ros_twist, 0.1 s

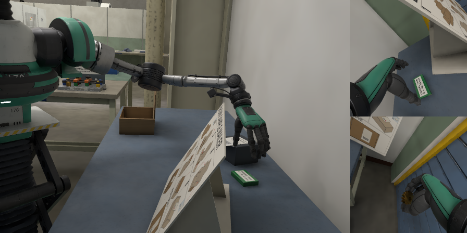R 484 -204 894, 4 -1 -100, 97 26 3, 42, tips 14 15 124, 22 68 125, 3 76 126, -13 71 122, -28 67 109. L 551 509 912, 5 -2 -100, -88 48 -5, 96, tips 15 12 123, 21 -106 124, 4 -106 125, -13 -107 122, -28 -105 102. Base. Camera 945 -283 1232, -64 73 -26, 74 67 6

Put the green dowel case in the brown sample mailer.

right_twist: {linear: {x: 0.000, y: 0.000, z: 0.000}, angular: {x: 0.00, y: 0.00, z: 0.00}}
right_gripper: {position: 0.027}
right_thumb: {thumb_x: 0.000, thumb_y: 0.000, thumb_z: 0.000}
right_index: {index_x: 0.000, index_y: 0.000, index_z: 0.000}
right_middle: {middle_x: 0.000, middle_y: 0.000, middle_z: 0.000}
right_ring: {ring_x: 0.000, ring_y: 0.000, ring_z: 0.000}
right_little: {little_x: 0.000, little_y: 0.000, little_z: 0.000}
left_twist: {linear: {x: 0.007, y: 0.002, z: -0.042}, angular: {x: -0.01, y: 0.07, z: 0.00}}
left_gripper: {position: 0.096}
left_thumb: {thumb_x: 0.000, thumb_y: 0.000, thumb_z: 0.000}
left_index: {index_x: 0.000, index_y: 0.000, index_z: 0.000}
left_middle: {middle_x: 0.000, middle_y: 0.000, middle_z: 0.000}
left_ring: {ring_x: 0.000, ring_y: 0.000, ring_z: 0.000}
left_little: {little_x: 0.000, little_y: 0.000, little_z: 0.000}
cmd_vel: {linear: {x: 0.000, y: 0.000}, angular: {z: 0.00}}
